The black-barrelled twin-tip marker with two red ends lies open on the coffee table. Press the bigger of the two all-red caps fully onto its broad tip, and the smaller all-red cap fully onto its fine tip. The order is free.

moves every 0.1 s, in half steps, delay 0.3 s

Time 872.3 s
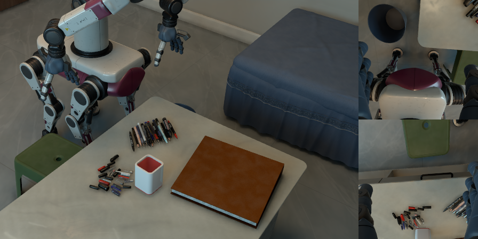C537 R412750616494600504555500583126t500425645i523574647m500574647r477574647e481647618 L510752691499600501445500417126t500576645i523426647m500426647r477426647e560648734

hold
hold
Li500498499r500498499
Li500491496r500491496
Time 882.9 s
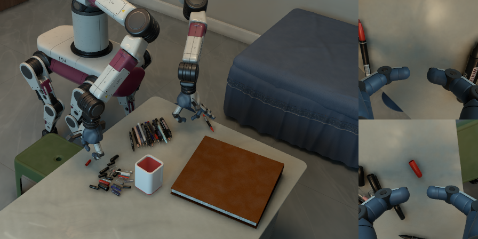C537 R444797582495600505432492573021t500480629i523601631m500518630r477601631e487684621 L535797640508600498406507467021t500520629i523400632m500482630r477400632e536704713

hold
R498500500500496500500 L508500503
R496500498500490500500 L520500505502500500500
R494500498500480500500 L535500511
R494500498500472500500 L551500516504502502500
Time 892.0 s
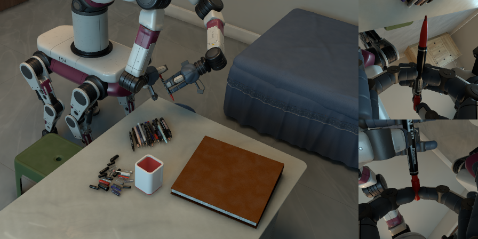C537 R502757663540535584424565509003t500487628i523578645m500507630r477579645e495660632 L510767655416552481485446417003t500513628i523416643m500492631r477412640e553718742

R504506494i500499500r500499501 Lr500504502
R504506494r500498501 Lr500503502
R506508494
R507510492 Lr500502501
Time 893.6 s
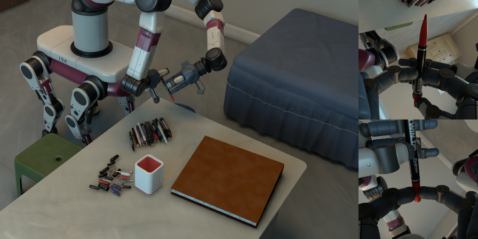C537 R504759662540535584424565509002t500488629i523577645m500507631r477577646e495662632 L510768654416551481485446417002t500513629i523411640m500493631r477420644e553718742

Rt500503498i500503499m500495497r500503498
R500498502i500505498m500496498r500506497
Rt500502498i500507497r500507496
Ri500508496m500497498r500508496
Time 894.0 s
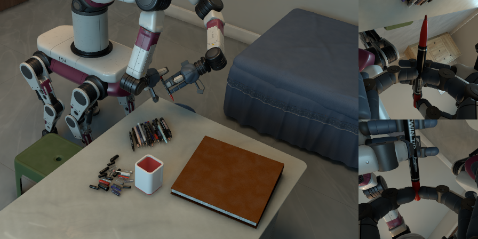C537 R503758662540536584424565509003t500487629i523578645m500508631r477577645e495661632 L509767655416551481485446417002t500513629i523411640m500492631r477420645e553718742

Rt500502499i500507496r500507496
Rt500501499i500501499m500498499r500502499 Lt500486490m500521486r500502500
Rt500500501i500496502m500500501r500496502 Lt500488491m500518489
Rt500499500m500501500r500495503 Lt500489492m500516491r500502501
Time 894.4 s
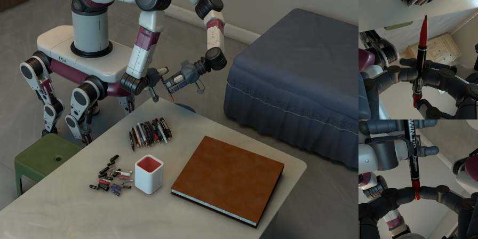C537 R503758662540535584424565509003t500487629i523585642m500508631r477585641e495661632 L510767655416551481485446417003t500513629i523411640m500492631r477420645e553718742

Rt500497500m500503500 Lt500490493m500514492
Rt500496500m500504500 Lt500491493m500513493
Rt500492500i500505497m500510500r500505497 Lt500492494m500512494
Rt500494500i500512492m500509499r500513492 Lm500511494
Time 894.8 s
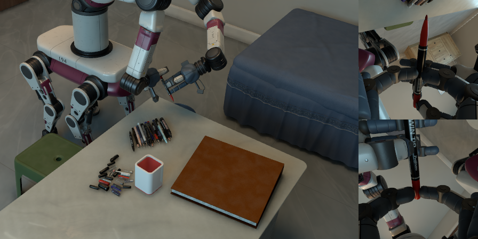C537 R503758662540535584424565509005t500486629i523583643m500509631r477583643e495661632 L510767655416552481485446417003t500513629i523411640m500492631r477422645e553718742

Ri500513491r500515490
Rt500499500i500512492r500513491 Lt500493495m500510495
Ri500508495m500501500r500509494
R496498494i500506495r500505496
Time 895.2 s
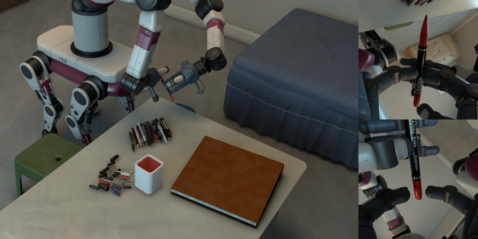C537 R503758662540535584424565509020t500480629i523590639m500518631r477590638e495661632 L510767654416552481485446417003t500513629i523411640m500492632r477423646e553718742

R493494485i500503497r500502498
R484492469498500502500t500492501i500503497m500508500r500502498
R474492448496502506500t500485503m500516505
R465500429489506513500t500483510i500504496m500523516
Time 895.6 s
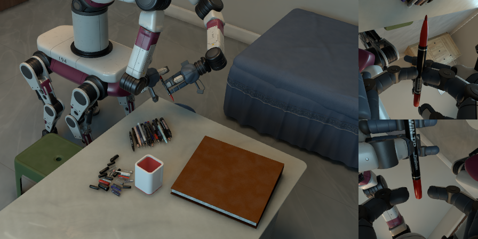C537 R502757661540535584424565509022t500479629i523599632m500519630r477600632e495661631 L510767654416552481485446417003t500513629i523411640m500492632r477423646e553718742

R460514421484512521500t500475515i500504496m500526515
R458524419480514525500t500472512m500525508
R458528417480514527500t500475506i500504496m500520502
R458526417478514528500t500484502 L502500498498500498500
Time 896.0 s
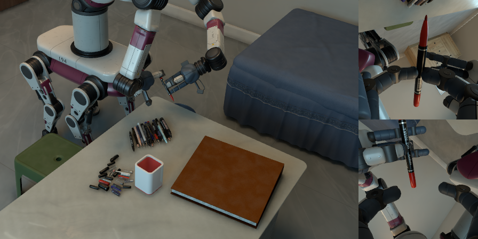C537 R497757650540543581420560508057t500465635i523599632m500539642r477601631e492659628 L510767655416552481485446417003t500513629i523411640m500492632r477423646e553718742

R456526417478514528500t500491500 L504498494495498492500
R458526417478514526500 L509498491489496485500
R458528419478516526500 L513498487486494479500m500509495
R458528419478516526500 L515498485482492473500
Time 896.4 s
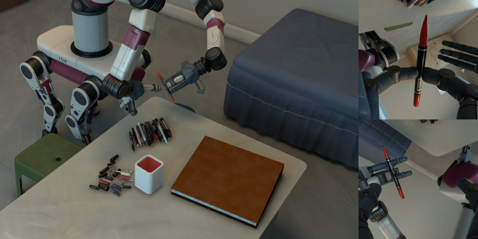C537 R487763632538562569411544509108t500437645i523599632m500563647r477601631e490659625 L510767654417552481485445418003t500513629i523411640m500492632r477423646e553718742

R458526417478514526500 L513496485480492470500
R458528417478514528500 L515496483480492472500
R458528419478514528500i500504496 L515498483480492472500
R458528419478514526500 L515498483480492472500
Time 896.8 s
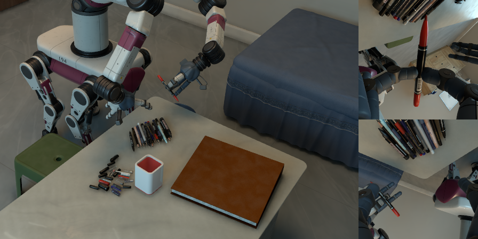C537 R478769614531578555405528514111t500435645i523599632m500564647r477601631e489661623 L513767651428563470479439423003t500513629i523411640m500492632r477423646e556715746

R460528417478514526500 L515496483480492472500
R460528417478516528500 L515498483480492472500
R460528419478516528500i500504496 L513498483480492472500
R460530419478514526500 L513498483480494472500
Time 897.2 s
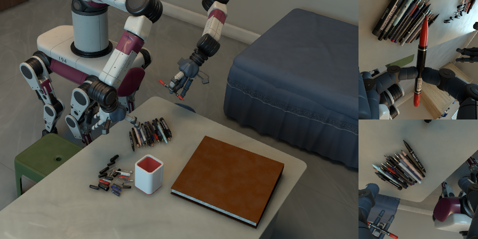C537 R469775596519590539403512520112t500434645i523599633m500564647r477601631e488666621 L516767647444571457470434431003t500513629i523411640m500492632r477423646e560712749

R460530417478514526500 L513498485480494472500
R460530417478514526500i500504496 L515498485480492472500
R460530417478514526500 L515498483480492472500
R463526427480512525500 L511500485482494475500
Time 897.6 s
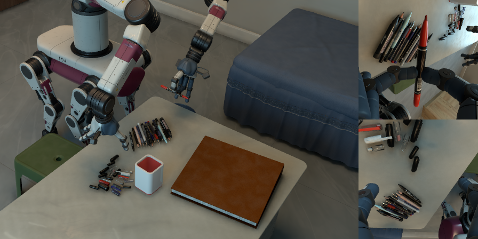C537 R460781578504597524405496530112t500434645i523598633m500564647r477601631e487674620 L519766643461573444459432439003t500513629i523411640m500492632r477423646e562709751

R472522446483510519500i500504496 L509500489487494481500
R482514467489506511500 L507498492491496489500
R493506485
R500500496498500502500
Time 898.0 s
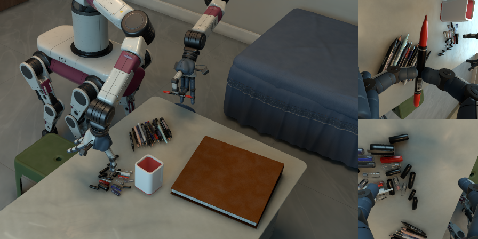C537 R452787562487599511410484541112t500434645i523598633m500564647r477601631e484685618 L522766640477571433449433446003t500513629i523411640m500492632r477423646e562709752

Ri500504496
R500500502
R500504502i500506494
R502522504
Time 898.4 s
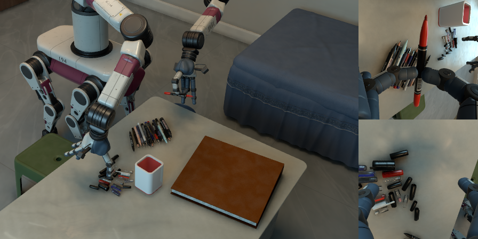C537 R450788558484598507411482543112t500434645i523598633m500564647r477601631e483688618 L523766639480569431448433448003t500513629i523411640m500492632r477423646e562711753

R504542506
R504546506i500504496
R504538504
R502526502
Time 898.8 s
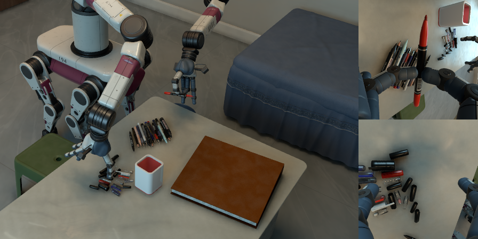C537 R450791559484598507411482543112t500434645i523599632m500564647r477601631e483690618 L523766639480569431448433448003t500513629i523411640m500492632r477423646e562711753

R500518502
R498508500
R494502502i500504496
R492500503
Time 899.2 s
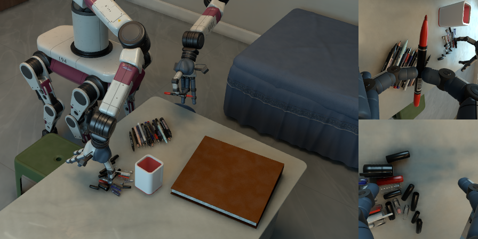C537 R451798560484598508411482543112t500434645i523599633m500564647r477601631e481695618 L523766639480569431448433448003t500513629i523411640m500492632r477423646e562711753

R492500505
R494500506i500504496
R494500504
hold
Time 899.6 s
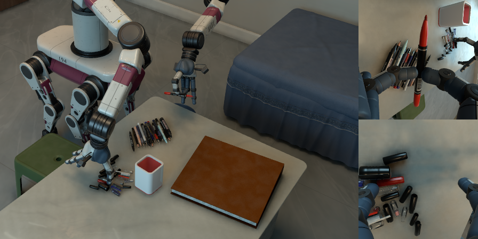C537 R449799560484598507411482543112t500434645i523598633m500564647r477601631e480696618 L523766639480569431448433448003t500513629i523411640m500492632r477423646e562711753

Ri500504496
hold
hold
R502500498i500506494
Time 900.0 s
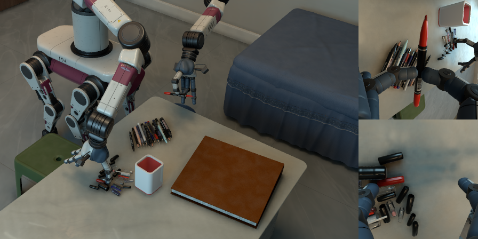C537 R448799561484598507411482543112t500434645i523598633m500564647r477601631e480696618 L523766639480569431448433448003t500513629i523411640m500492632r477423646e562711753

R504500496
R504502496
R500506498i500504496
R494506504
R487502507
R481500509
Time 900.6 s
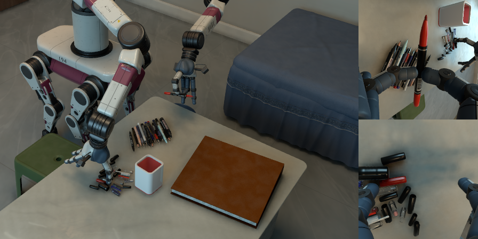C537 R449799560484598507411482543112t500434645i523599632m500564647r477601631e480696617 L523766639480569431448433448003t500513629i523411640m500492632r477423646e562711753

R477500510i500504496
R473500512
R473500512
R475500512i500504496
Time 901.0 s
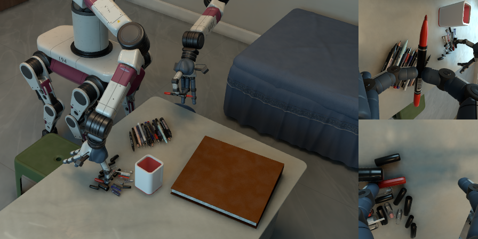C537 R447800561484598507411482543112t500434645i523598633m500564647r477601631e480696617 L523766639480569431448433448003t500513629i523411640m500492632r477423646e562711753

R477500510
R479498509
R483498507
R492492503i500504496
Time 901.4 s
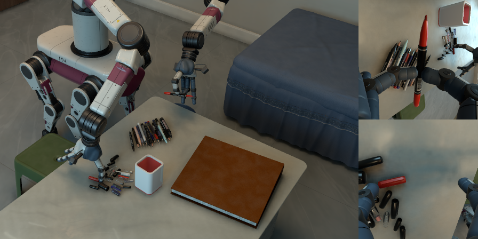C537 R441800564484598507411483543112t500434645i523598633m500564647r477601630e480695617 L523766639480569431448433448003t500513629i523411640m500492632r477423646e562711753

R500482500500502500500t500504500m500496500r500501499
R506476498500508500500t500512500m500488500
R506476496500514500500i500505496m500488500
R506486496500524500500t500509500m500488500r500502498
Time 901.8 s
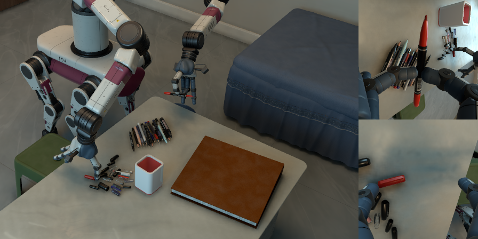C537 R438799565484598507411482543112t500434645i523598633m500564647r477601630e480694616 L523766639480569431448433448003t500513629i523411640m500492632r477423646e562711753

R506496496500532500500t500506500m500488498
R504502496500538500500t500505500m500488494
R504502496500538500500t500506500m500487488
R504502496500538500500t500508498m500488486
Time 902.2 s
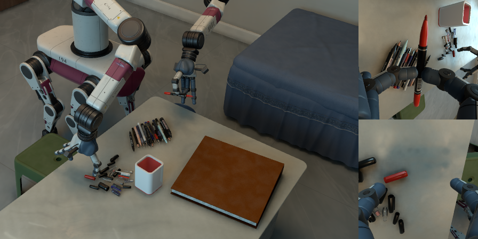C537 R439795565485599509416483552089t500445645i523600632m500551647r477600631e481691616 L523766639480569431448433448003t500513629i523411640m500492632r477423646e562711753

R504502498500538500500t500509495m500490490
R504504496500538500500t500510492m500490495
R506502496500538500500t500509489m500491499
R506502496500538500500t500512488m500495500
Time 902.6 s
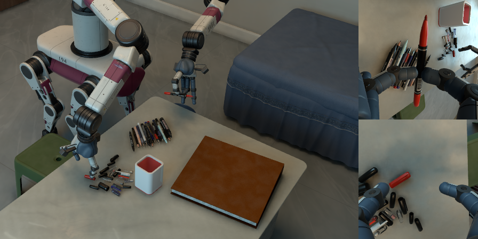C537 R440795564488598512434483573065t500451645i523602630m500533635r477600631e479692615 L523766639480569431448433448003t500513629i523411640m500492632r477423646e562711753

R506502496500538500500t500510491m500495500
R504502498500538498500t500508495
R504502498500538498500t500506499
R504502496500538500500t500505500
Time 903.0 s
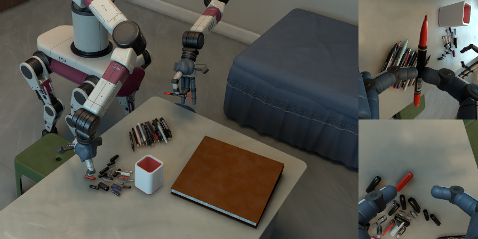C537 R442795563492598516460482590039t500466632i523602630m500523631r477600631e476693613 L523766639480569431448433448003t500513629i523411640m500492632r477423646e562711753

R504502496500538500500
R504502498500538500500t500505499i500500499m500497498r500501499
R504502498500538500500t500503500i500501499m500499500r500502498
R504502496500538500500t500501500m500498500
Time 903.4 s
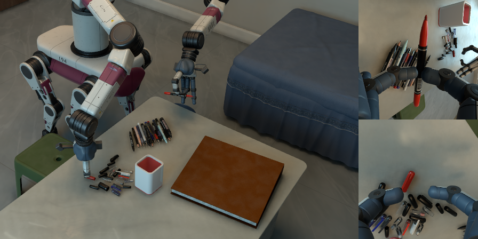C537 R443796563497598517483482597029t500473629i523602630m500520631r477600631e474693612 L523766639480569431448433448003t500513629i523411640m500492632r477423646e562711753

R504504496500538500500t500502499i500501499m500496499r500501499
R504502498500538500500t500502500i500503497m500501500r500504496
R504502498500536500500r500504496
R504502498500530500500m500503501r500504496
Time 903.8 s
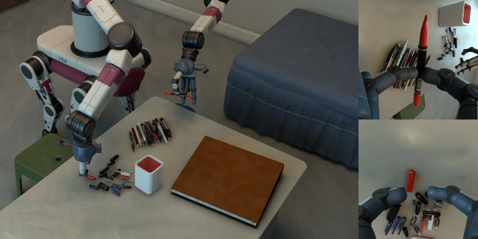C537 R444796563501598518511482598024t500476629i523600631m500519630r477599632e473693610 L523766639480569431448433448003t500513629i523411640m500492632r477423646e562711753

R502502498500522500500
hold
hold
R500500500500500500500
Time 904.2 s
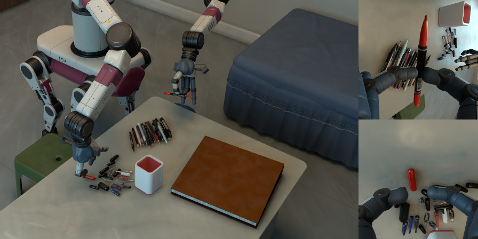C537 R445797562506598517536482592023t500478629i523600632m500519630r477599632e472693610 L523766639480569431448433448003t500513629i523411640m500492632r477423646e562711753

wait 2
R500512500500496500500
R500526498500492500500 Lt500494496m500508495
R500538498500488500500 Lm500508496
R502540498500488498500 Lt500495496
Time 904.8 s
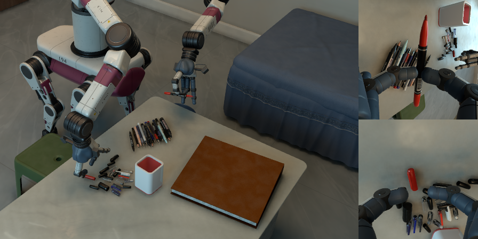C537 R445797562506598516540482590024t500478629i523600632m500520630r477599633e471694609 L523766639480569431448433448003t500513629i523411640m500492632r477423646e562711753

R500534500500492500500 Lm500507496
R500524500 Lt500495497
R500514500
R500510500
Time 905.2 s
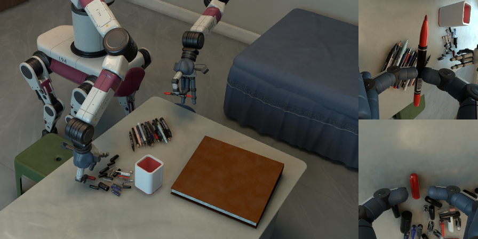C537 R445804562506598517533482593024t500478629i523600632m500520630r477599633e469699609 L523766639480569431448433448003t500513629i523411640m500492632r477423646e562711753

hold
hold
R500504502t500503501i500503497m500496500
Rt500504501m500495500
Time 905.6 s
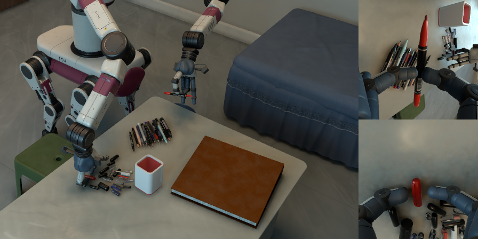C537 R445807561505598517532482593023t500479628i523600632m500520630r477599633e467702610 L523766639480569431448433448004t500513629i523411640m500492632r477423646e562711753

Rm500495500
Rt500503501m500495500
Rt500503501m500495500
Rt500503501m500495500
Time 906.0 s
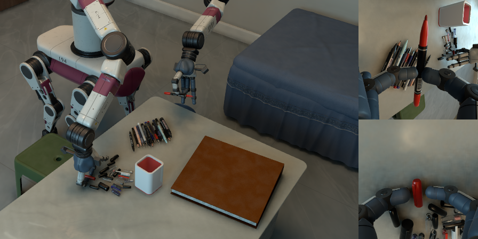C537 R445807561505599517532483593017t500481628i523599632m500516630r477599633e467702610 L523766639480569431448433448004t500513629i523411640m500492632r477423646e562711753

Rt500503501m500495500
Rt500499501m500499500
Rt500500499i500503498m500497498r500503497
Rt500502499i500499501m500495496r500499500
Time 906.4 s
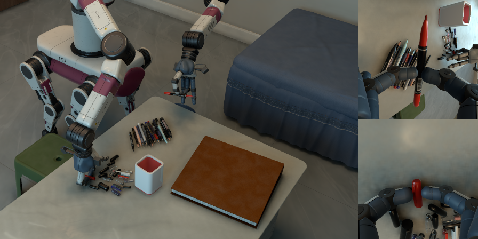C537 R445807561505599517532483593009t500484628i523599632m500511631r477599633e467702610 L523766639480569431448433448004t500513629i523411640m500492632r477423646e562711753

Rt500502499i500495504r500496503
Rt500503500i500493505m500495498r500495504
Ri500493505r500496503
Ri500493505
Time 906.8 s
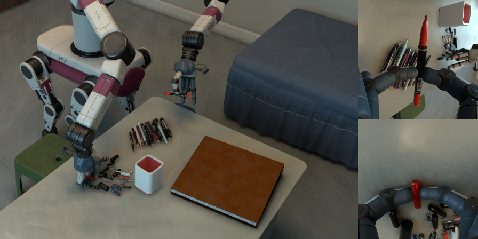C537 R445808562505598517532483593007t500485627i523600632m500509629r477596635e467702610 L523766639480569431448433448004t500513629i523411640m500492632r477423646e562711753

Ri500493504m500495498r500498501
Rt500503499i500493504
R500500500t500505498i500495503m500492496r500499501 Lt500493496m500510495r500498499
R500494500t500506498i500494503m500490495r500496502 Lt500492495m500512493r500499499
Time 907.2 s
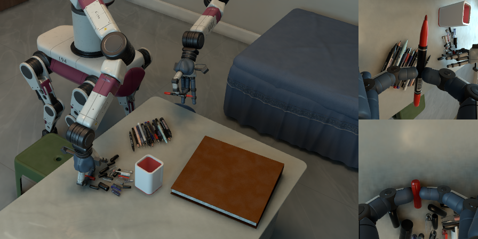C537 R445808562505598517532482593006t500485628i523589639m500509630r477590639e467702610 L523766639480569431448433448004t500513629i523411640m500492632r477423646e562711753

R500478500i500494503r500496502 L500500502500502500500
R500456500t500506497m500489494r500498501 L502498504
R506440504498496498500t500507497i500496502r500496502 L502498506498504502500
R515438513498490498500r500496502 L502500506498504504500
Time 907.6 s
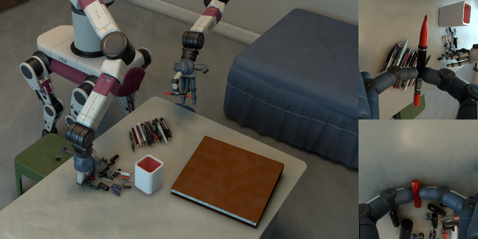C537 R445807562505598517532482593005t500486628i523583643m500508630r477587641e468701610 L523766639480569431448433448003t500513629i523411640m500492632r477422645e562711753

R526448522496480498500 L501500508498506504500
R538464531496472498500r500497501 L501500510498508504500
R547476538494466498500 L501498510498508506500
R551482542494462498500r500497501 L503498510498508506500
